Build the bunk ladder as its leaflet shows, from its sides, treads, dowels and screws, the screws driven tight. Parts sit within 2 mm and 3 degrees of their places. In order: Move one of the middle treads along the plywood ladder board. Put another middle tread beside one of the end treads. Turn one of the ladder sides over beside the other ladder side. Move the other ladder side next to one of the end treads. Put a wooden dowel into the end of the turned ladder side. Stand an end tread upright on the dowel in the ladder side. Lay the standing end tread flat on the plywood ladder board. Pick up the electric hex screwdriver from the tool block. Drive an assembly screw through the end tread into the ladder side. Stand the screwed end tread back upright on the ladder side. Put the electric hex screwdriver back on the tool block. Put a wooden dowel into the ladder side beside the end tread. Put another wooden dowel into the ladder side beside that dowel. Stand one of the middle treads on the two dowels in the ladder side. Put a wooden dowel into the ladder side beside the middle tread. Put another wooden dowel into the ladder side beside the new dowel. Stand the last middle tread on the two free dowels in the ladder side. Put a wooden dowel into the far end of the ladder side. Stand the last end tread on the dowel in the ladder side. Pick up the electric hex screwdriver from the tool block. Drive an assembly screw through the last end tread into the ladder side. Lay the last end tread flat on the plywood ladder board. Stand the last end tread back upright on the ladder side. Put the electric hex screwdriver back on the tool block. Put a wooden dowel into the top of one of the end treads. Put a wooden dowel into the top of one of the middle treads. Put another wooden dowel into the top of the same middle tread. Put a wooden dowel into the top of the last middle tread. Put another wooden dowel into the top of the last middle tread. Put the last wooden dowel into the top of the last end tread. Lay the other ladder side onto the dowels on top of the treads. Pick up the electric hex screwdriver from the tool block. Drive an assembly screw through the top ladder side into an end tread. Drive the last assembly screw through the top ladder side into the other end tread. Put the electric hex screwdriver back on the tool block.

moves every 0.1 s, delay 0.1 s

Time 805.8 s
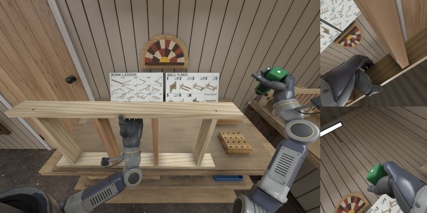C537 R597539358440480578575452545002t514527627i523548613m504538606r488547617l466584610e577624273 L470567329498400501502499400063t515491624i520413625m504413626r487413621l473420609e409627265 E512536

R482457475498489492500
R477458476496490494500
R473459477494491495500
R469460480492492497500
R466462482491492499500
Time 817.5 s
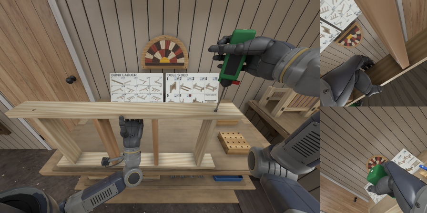C537 R537516330414503551551497586002t513526627i523548613m504538606r488548617l460575604e584590295 L470567329498400500501500400063t515492624i522414625m505414625r488414622l473420609e409627265 E512536

hold
Lt504438474i498537492
hold
hold
hold
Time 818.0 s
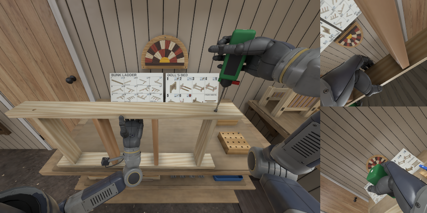C537 R537516330414503551551497586002t513526627i523548613m504538606r488548617l460575604e583590295 L470567329498400501502499400063t515492624i521414625m504414625r488414622l473420609e410627265 E512536

hold
hold
hold
hold
hold
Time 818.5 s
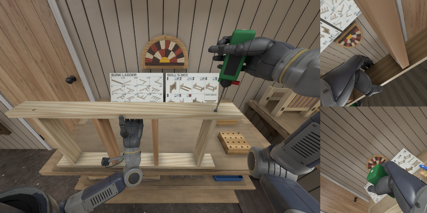C537 R537516330414503551551497586002t513526627i523548613m504538606r488548617l460575604e583591295 L470567329498400501502499400063t515492624i521414625m504414625r487414622l473420609e410627265 E512536

hold
hold
R500502499
hold
R500503500501504502500
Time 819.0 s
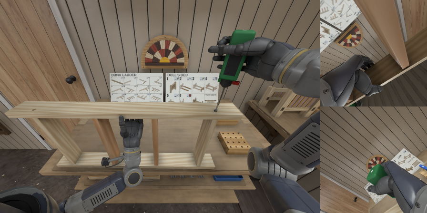C537 R537516330414502551551497586002t513526627i523548613m504538606r488548617l460575604e583591294 L470567329498400501502499400063t515492624i521414625m504414625r487414622l473420609e410627265 E512536

hold
R500504500
hold
R500505501
R500505501500504503500
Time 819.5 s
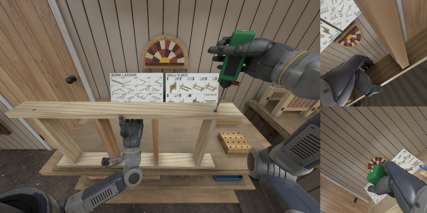C537 R537516330414502552552496586002t513526627i523548613m504538606r488548617l460575604e583591295 L470567329498400500502500400063t515492624i521414625m504414625r487414622l473420609e410627265 E512536

hold
R500506501
R501506502
hold
hold
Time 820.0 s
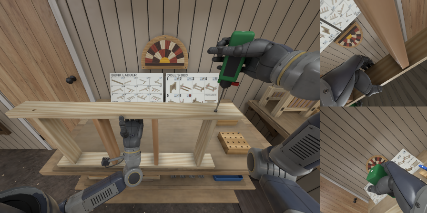C537 R537516330415502552552497585002t513526627i523548613m504538606r488548617l460576604e583591295 L470567329498400500502500400063t515492624i521414625m504414625r487414622l473420609e410627266 E512536

hold
R500506501
hold
hold
R501506502
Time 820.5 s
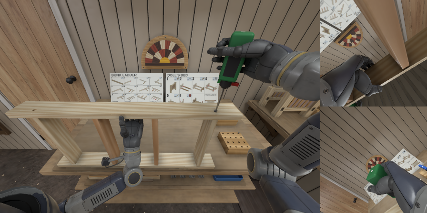C537 R537517330415502552552497585002t513526627i523548613m504538606r488548617l460576604e583592295 L470567329498400500502500400063t515492624i521414625m504414625r487414622l473420609e410627266 E512536

hold
hold
R501506501
hold
hold
